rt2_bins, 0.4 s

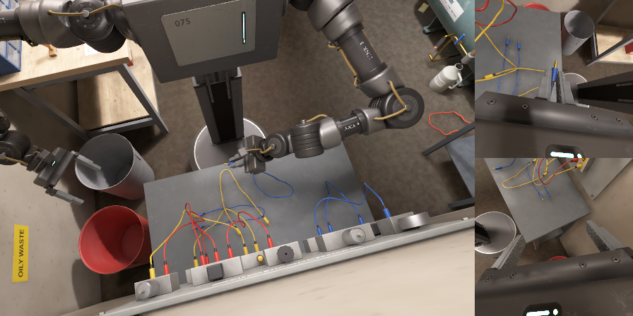R 343 -460 289, 44 57 -69, 90 -30 33, 110. L 356 -16 213, -14 -67 -73, -99 17 3, 10. Base. Camera 649 -33 1078, -33 4 -94, 22 97 -4

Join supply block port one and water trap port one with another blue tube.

0 132 151 102 84 201 84 93 123 101 196 122 131 142 254 128 128 128
